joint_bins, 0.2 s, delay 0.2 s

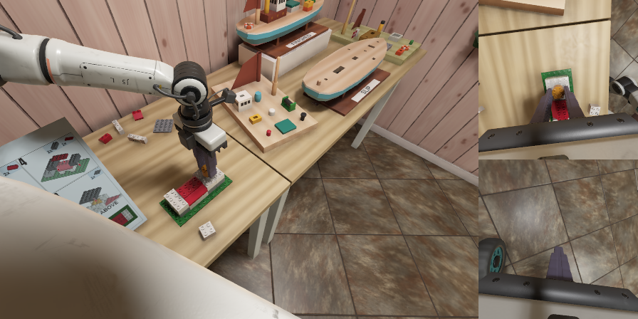R joints -17 9 10 28 -84 -3 -101, 73 -423 333, 19 -27 -94, -5 -96 26, 0. L joints 90 55 -108 109 -96 72 36, 424 261 812, 0 -1 -100, -32 -95 1, 30. Torso joints 343. Base. Head 25 52. Camera 138 32 1305, 56 26 -79, 42 -91 0

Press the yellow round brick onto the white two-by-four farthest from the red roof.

128 128 127 129 135 128 122 0 125 127 127 126 126 126 128 1 128 128 128 128 128 128
